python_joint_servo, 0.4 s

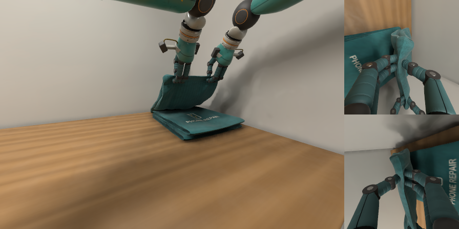R joints 128 58 -105 73 93 -39 -148, 765 -170 198, 66 19 -72, -69 -21 -69, 2, tips 0 -9 143, 12 10 145, -12 10 145. L joints 122 26 -79 69 -124 87 86, 686 -19 198, 66 19 -72, 70 19 69, 3, tips 0 8 143, 12 -12 145, -12 -12 146. Torso joints 405. Base. Head 0 15. Camera 192 0 181, 97 0 -26, 0 -100 0
right.servo_j([2.228, 1.011, -1.836, 1.280, 1.619, -0.676, -2.579])
right.gripper.move(0.002)
right.move_thumb(0.000, -0.009, 0.143)
right.move_index(0.012, 0.010, 0.145)
right.move_middle(-0.012, 0.010, 0.145)
left.servo_j([2.124, 0.460, -1.373, 1.212, -2.163, 1.518, 1.501])
left.gripper.move(0.003)
left.move_thumb(0.000, 0.008, 0.143)
left.move_index(0.012, -0.012, 0.145)
left.move_middle(-0.012, -0.012, 0.146)
torso.move(0.405)
base.move(0.000, 0.000, 0.000)
head.move(-0.001, 0.263)

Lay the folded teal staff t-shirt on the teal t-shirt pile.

right.servo_j([2.221, 1.046, -1.847, 1.345, 1.608, -0.702, -2.555])
right.gripper.move(0.000)
right.move_thumb(0.000, 0.013, 0.130)
right.move_index(0.012, -0.007, 0.137)
right.move_middle(-0.012, -0.008, 0.136)
left.servo_j([2.104, 0.450, -1.362, 1.247, -2.137, 1.542, 1.535])
left.gripper.move(0.000)
left.move_thumb(0.000, -0.013, 0.130)
left.move_index(0.012, 0.007, 0.136)
left.move_middle(-0.012, 0.008, 0.136)
